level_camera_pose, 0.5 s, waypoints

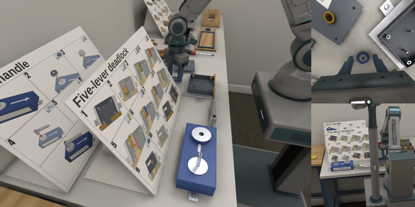R 80 432 714, 0 100 0, 58 0 -81, 56. Base. Camera 452, -1 64 77, 100 2 0
R520608429500600500558500419056 B500500500

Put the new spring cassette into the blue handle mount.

R520609429500600500558500419016
